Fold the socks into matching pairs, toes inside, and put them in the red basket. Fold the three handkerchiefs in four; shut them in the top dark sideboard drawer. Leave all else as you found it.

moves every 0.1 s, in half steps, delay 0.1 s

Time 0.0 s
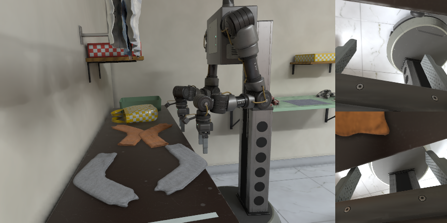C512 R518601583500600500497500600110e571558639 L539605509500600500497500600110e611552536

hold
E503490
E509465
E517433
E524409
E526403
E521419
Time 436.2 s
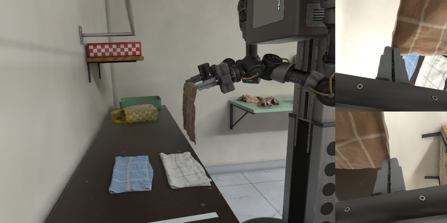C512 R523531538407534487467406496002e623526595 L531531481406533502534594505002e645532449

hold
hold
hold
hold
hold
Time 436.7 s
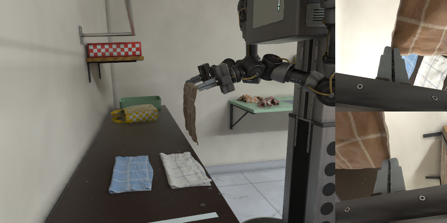C512 R523530538406533487467406496002e623527594 L531530481406533502533594505002e644532449

hold
hold
hold
hold
hold
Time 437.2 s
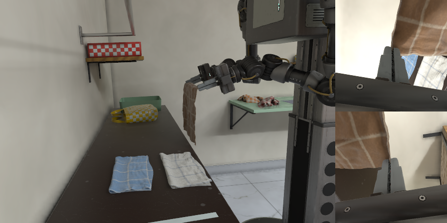C512 R523530538406533487467406496002e623527594 L531530481405533502533594505002e644532449

hold
hold
hold
hold
R500504498500500498500 L499504496502506499500
R499508496501500496500 L499508494505512497500
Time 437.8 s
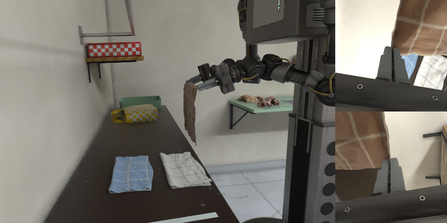C512 R523530538406533487467406496002e623527594 L531530481406533502533594505002e644532448

R497516493502500492500 L498516489510520494500
R498522491502500490500 L497522487512526491500
R499530494503502488500 L498528489511526490500
R500534498503502488500 L501534494509522488500
R501540502503500486500 L502540500507514487500
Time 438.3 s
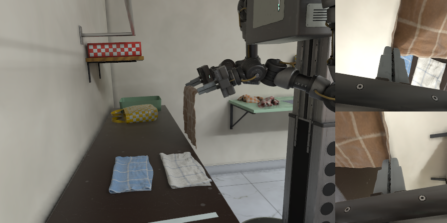C512 R523536536409540488461408495002e622528591 L530535479410537521539592505002e639535427

R501544506501500486500 L503544503506506485500
R500548508502500484500 L503548507502502484500
R500548508502500484500 L501550506501500486500
R496546507503500486500 L495548505501500488500
R490544508502500490500e473494520 L489546504502500490500
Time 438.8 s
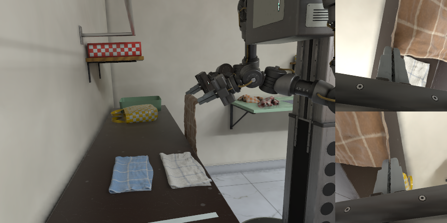C512 R523547537415551488450414493002e619527594 L530547480416547527550586506002e636536422

R482540506502500492500e464496520 L481540504502500490500
R474536504500500492500e461496518 L475538502500500490500
R469530501e461498509 L469530501
R466524498501500496500 L466524496
R464520496 L463520493500498498500
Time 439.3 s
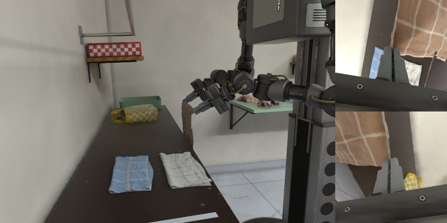C512 R517556538418556489445417493002e610527597 L525556481419552527556583507002e629536421

R460518495500500498500 L461518493
R458518494 L458518494500500498500
R456518496500500498500 L456518494500500498500
R458516496500500498500 L458518494
R460516495500500498500 L461518493500500498500
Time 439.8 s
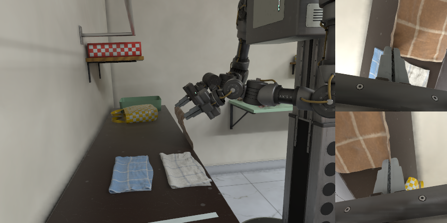C512 R507560537418557489444418492002e601527597 L515560480420553527557582507002e620536420

R460516495500500498500 L461518493500500498500
R460516495500500498500 L461518493501500496500
R460518495501500496500 L458516494
R460518495 L458516494
R458516494 L458516494500500498500
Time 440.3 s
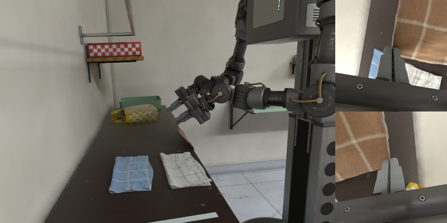C512 R498564535419558490442419492002e595527595 L506564478421554528558581507002e613536419

R460514495500500498500 L459516492
R460512495 L459514492500500498500
R460510495501500496500 L458512494500500498500
R458510496 L458510494501498496500
R456508496 L458508494
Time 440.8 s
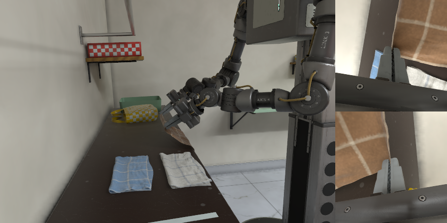C512 R487568534421560490440420492002e586527591 L495568477422555528559580508002e603534421

R458508494499500498500 L458508494499500498500
R458508494 L457508492499500498500
R458508494500500498500 L457508492
R456506494500500498500 L458508494501500496500
R456504494501500496500 L456506494
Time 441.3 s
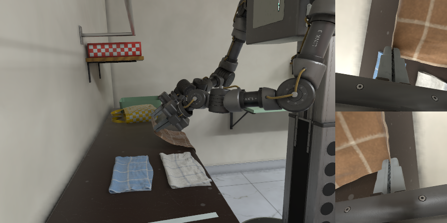C512 R477570533422561490439421492002e578527587 L484570476423557528561579508002e593531423

R458504496 L458506494
R464502496 L464504496500500498500
R474502496 L474502496
R486500499
L496498499
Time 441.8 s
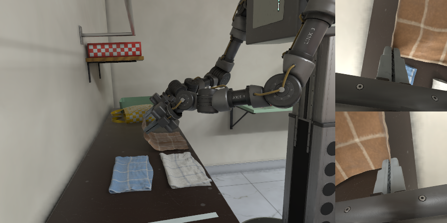C512 R468571531423563490438422492002e572526583 L476571474424558528562578508002e586529424

hold
hold
hold
R508500502500500498500 L506500499
R516498504 L514500501
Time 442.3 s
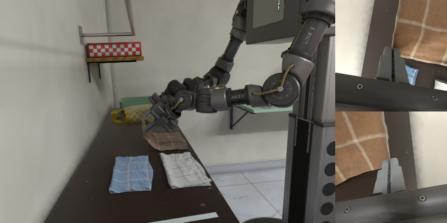C512 R468571531423563490438422492002e572526583 L475571475424558528562578508002e586529424

R525498508 L526498502500500498500
R531496509500500498500 L532496503
R535498510 L535498506
R535498510 L535500506499498498500
R535500510500500498500 L535500506
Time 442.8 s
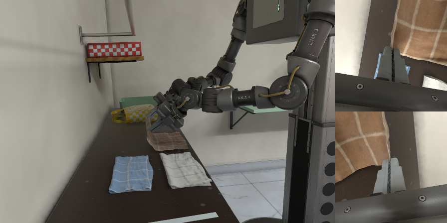C512 R476571533424564490437423492002e577527587 L483571476424559528563577508002e592531423

R535500510501500496500 L537500507501500496500
R535502510 L538502505501500496500
R535502508 L536504504
R533506508500502498500 L532506503
R531510507 L532512503
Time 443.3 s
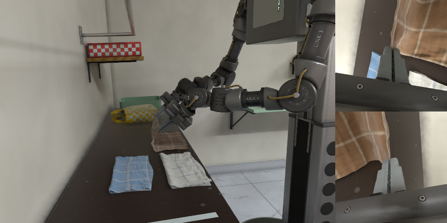C512 R484571535425565489435424492002e583527591 L492571478426561528565576508002e599533422

R529518507 L533516502500500498500
R530522505502500499500 L531522501
R530526505 L531526501499500498500
R530526505 L529528501499498498500
R527526506500500498500 L529526501
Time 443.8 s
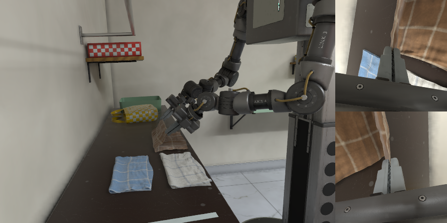C512 R492576536426566490434425491002e588527593 L499576479427562528566575508002e605534422

R527526506 L528526503500500498500
R525526506 L526526502
R526526504500502498500 L527528500500500498500
R526528504 L527528500
R525526506 L527528500
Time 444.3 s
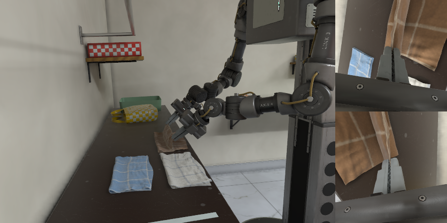C512 R498582537427567490433426491002e592528593 L505582479427562529567574509002e608535422

R525524506502500499500 L526526502499498498500
R525524506 L529524501
R525522506500500498500 L528522503501498496500
R528520504500500498500 L531520501
R524516504 L527516500
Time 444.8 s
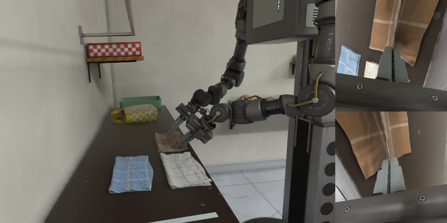C512 R505588538428569490432427491002e597528594 L512588481428564528568573510002e614536422

R518512504500500498500 L520512501499500498500
R509506504
L504504499
hold
hold
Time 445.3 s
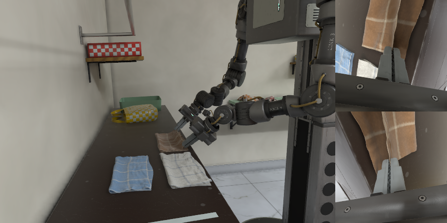C512 R507590538429569490431428491002e599528594 L515590481429564528569572509002e616536422

hold
R498500501502500500512 L500500498500500500512
hold
hold
hold
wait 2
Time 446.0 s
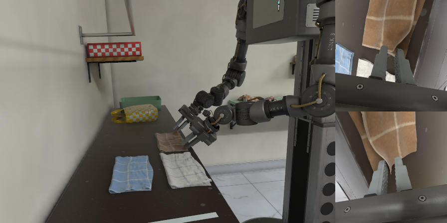C512 R507590538428569490432428490014e599528594 L515590481429564528569572509014e616536422

R508498500 L508498502
R516496502 L516496502500500502500
R528492504500502502500 L524492502
R532486503499502504500 L528488503499500504500
R532482503 L530482503499500504500
R528478503499500504500 L530478505499500504500
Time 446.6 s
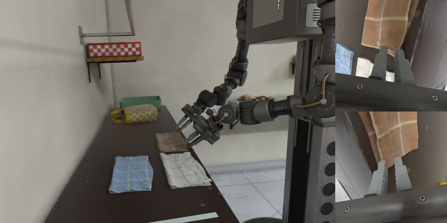C512 R512588539427568491433427491014e603528596 L520588481428563528568573509014e621536421

R526474504499500504500 L526472504499500504500
R524470504499500504500 L522470503499500504500
R518470502499500504500 L518472502
R512478501 L512478501501500502500
R506488501 L506488501
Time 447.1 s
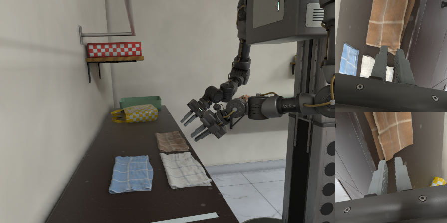C512 R518581540425566490435425492014e608526599 L526581482426562528566575508014e626536420

hold
hold
hold
hold
R505500495496504501540 L498492489494500499524
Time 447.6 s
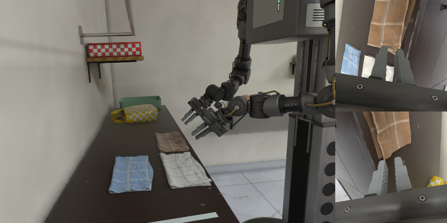C512 R518580540425566490435425492014e608526599 L526580482426561528565575509014e627536420

R510500492488510499540 L497484479490498498500
R519502490480518499540 L492474463485498494500
R524504487474522498540 L490468455481496492500
R526508484469524499533 L488464448478496489500
R524510485469524499500 L489466450478496489500e481500504
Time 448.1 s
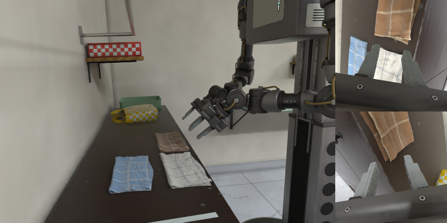C512 R523581537424565489435426515058e614527595 L524574473429568518569572500038e624536418

R522512487469524499500 L487466450480496491500
R520514486470524497500 L485468449480496491500
R518514486470522497500 L486470447478496491500
R516516483469522499500 L484472447478496491500
R512516484469524499500 L482474444478494491500
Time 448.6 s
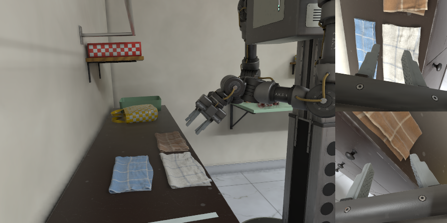C512 R528585534423563488440435546062e621529590 L521566460434575503575565490038e615536417

R510516486469524499500 L482476446478496489500e424490509
R508518485470524497500 L481478448480504489500e430486500
R506518485470522497500 L483480451480514487500e437484479
R504520484470522497500 L482482446480524487500e441476447
R502522482472522497500 L479482448481528485500e460480441
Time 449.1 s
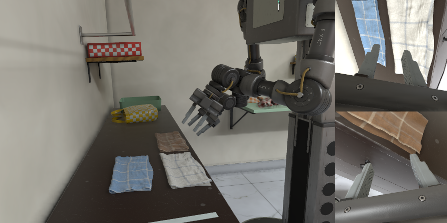C512 R529589530422561487449450570062e624530585 L517561449441580494579557476038e601533415

R502528482472524497500 L478484445483530486500e491490459
R502530484471524499500 L476482447483532484500e511500488
R503532486471522499500 L477484447483532484500e512506509
R503532486471522499500 L477484449483532486500e502504517
R501536486470522497500 L477486449483532486500e495502519
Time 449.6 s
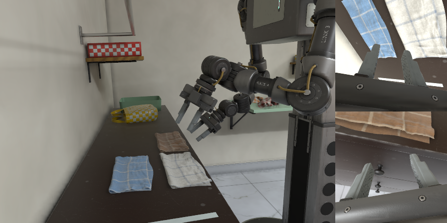C512 R530597526420559488467472590062e627532575 L511556435451587496574539445038e598531409

R501538486470522497500 L474488445483532486500e490500516
R501540486472522497500 L473490442483532486500e485500519
R503540486474522498500 L474492447485530486500e481500518
R503532488478518499500 L477492458486526489500e482498516
R502524492482514498500 L483494467489518493500e487496511
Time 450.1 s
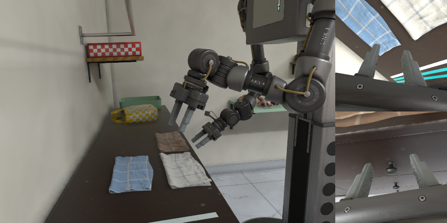C512 R530606523419557489484496599062e627534566 L504554422461592496560522423038e594531414

R501514496 L492498482495510497500
L497498493
R502500500500500500500
hold
R500500500
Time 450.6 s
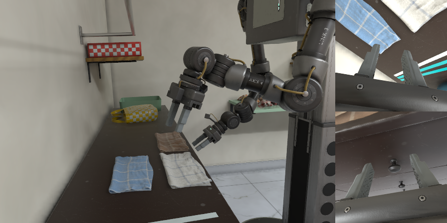C512 R530608522419557490487500599062e626534564 L503554419463593495557519420038e594531415

R500506500e495506505 L500504500
R500518500e497518505 L500518500e498518500
R500534500e497534503 L500536500e500534500
R498548500e499544498 L500550500e501546504
R498556500e497548495 L500556500e504548507
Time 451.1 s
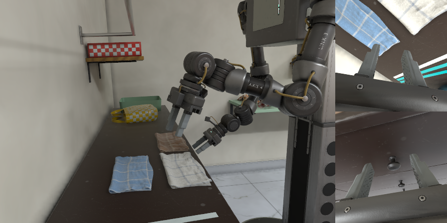C512 R530613522419558490487500599062e626537564 L503558419463593495557519420038e594534415

R500552500e499546498 L500552500e503546505
R502546500e500544500 L500546500e500546500
R500534500e505544505 L500534500e496544493
R500518500e505532505 L500518500e494530490
Le496512493
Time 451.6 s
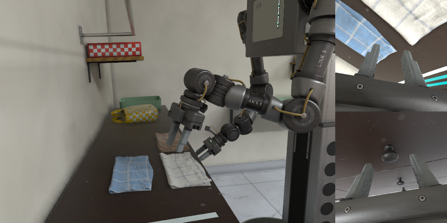C512 R530624522419558490487500599062e626550564 L503570419463593495557519420038e594547415

hold
hold
hold
hold
E498507
E492527
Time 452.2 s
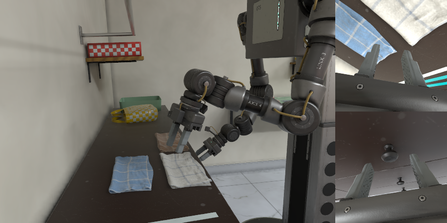C512 R530624522419558490487500599062e626550564 L503570419463593495557519420038e593547415

E485552
E480566
E482560
hold
hold
